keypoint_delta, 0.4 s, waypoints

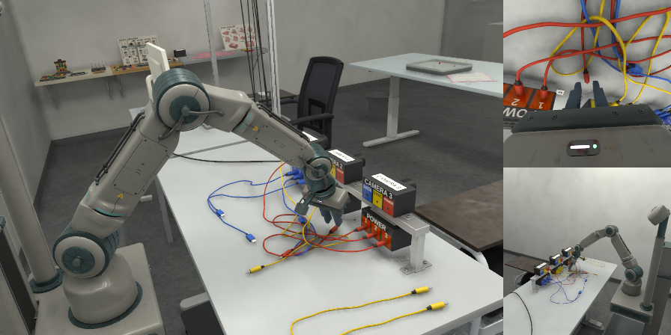R 170 571 914, 25 92 30, -76 0 65, 21. Base. Camera 609, -4 40 92, 100 9 0

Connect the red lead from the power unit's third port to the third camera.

R499523500502501499501501499 B500500499
